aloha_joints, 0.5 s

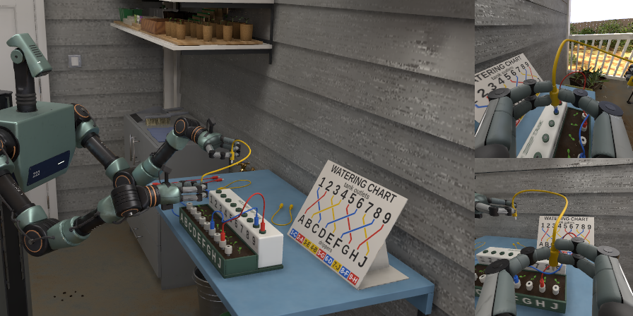R joints 42 9 83 74 -58 38, 735 -123 287, 65 76 1, 75 -65 6, 6, tips 0 -13 129, 12 9 130, -12 11 130. L joints 46 -8 94 22 -66 64, 754 88 329, 87 -45 -19, -47 -87 -11, 6, tips 0 13 129, 12 -9 130, -12 -10 130. Torso joints 659. Base. Camera 1307 -1604 842, -29 91 -28, 95 31 2
[0.810, -0.131, 1.639, 0.392, -1.144, 1.118, 0.05, 0.000, 0.013, 0.129, 0.012, -0.009, 0.130, -0.012, -0.010, 0.130, 0.726, 0.161, 1.453, 1.284, -1.015, 0.669, 0.05, 0.000, -0.013, 0.129, 0.012, 0.009, 0.130, -0.012, 0.011, 0.130, 0.659, 0.000, 0.000, 0.000]

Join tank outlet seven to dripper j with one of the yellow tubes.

[0.623, -0.081, 1.512, 0.539, -0.862, 0.952, 0.00, 0.000, 0.000, 0.121, 0.012, 0.001, 0.124, -0.012, 0.002, 0.123, 0.649, 0.112, 1.167, 1.481, -0.917, 0.243, 0.00, 0.000, 0.000, 0.121, 0.012, -0.002, 0.124, -0.012, 0.000, 0.124, 0.659, 0.000, 0.000, 0.000]
